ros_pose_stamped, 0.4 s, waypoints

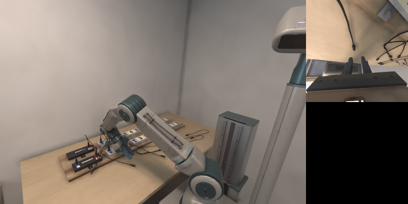R 102 -450 68, -40 54 -74, -81 -59 1, 26. Base. Camera 504 187 646, -63 -72 -30, -76 65 4
pose: {position: {x: 0.1017, y: -0.4504, z: 0.0683}, orientation: {x: -0.831, y: 0.426, z: 0.321, w: 0.160}}
gripper: {position: 0.0256}
base: {forward: 0.0000, left: 0.0000, turn_left: 0.000}

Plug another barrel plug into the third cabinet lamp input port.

pose: {position: {x: 0.1027, y: -0.4364, z: 0.0156}, orientation: {x: -0.800, y: 0.426, z: 0.375, w: 0.194}}
base: {forward: 0.0001, left: 0.0000, turn_left: 0.000}
